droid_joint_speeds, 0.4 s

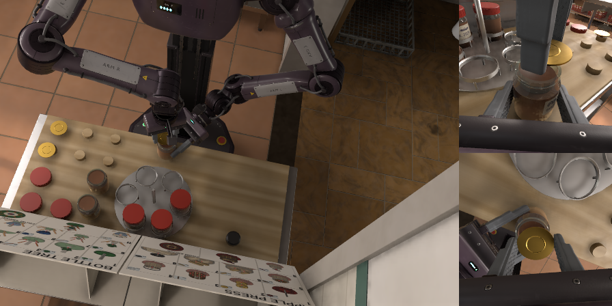R joints 85 12 -110 108 -72 -11 157, 331 2 995, 0 0 -100, 49 -87 0, 49. L joints 16 44 -101 105 48 -7 -149, 328 11 928, 72 -61 -34, -64 -77 0, 57. Torso joints 901. Base. Camera 948 139 2227, -44 4 -90, -16 98 13

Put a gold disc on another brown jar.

[-0.01, -0.04, 0.01, -0.03, -0.01, 0.01, 0.01, 0.67, 0.00, 0.00, 0.00, 0.00, 0.00, 0.00, 0.00, 0.60, 0.000, 0.000, 0.000, 0.000]
